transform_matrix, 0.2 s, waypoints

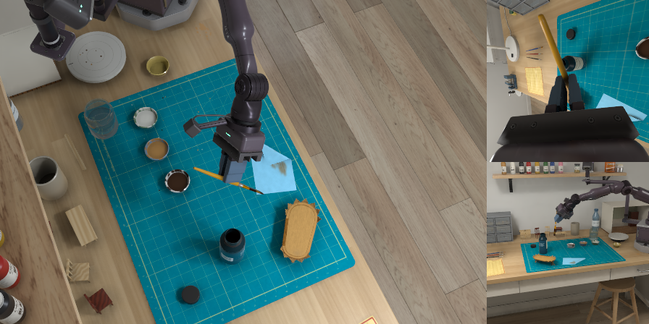R 417 -515 235, 5 -68 -74, -74 47 -48, 8. Camera 572 -948 1321, -12 39 -91, 93 36 3
matrix: -0.669 -0.741 0.048 0.417 -0.569 0.469 -0.675 -0.515 0.478 -0.480 -0.736 0.235; gripper: 0.008

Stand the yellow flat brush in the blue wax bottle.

matrix: -0.557 -0.827 0.067 0.423 -0.592 0.340 -0.731 -0.526 0.582 -0.447 -0.679 0.248; gripper: 0.000
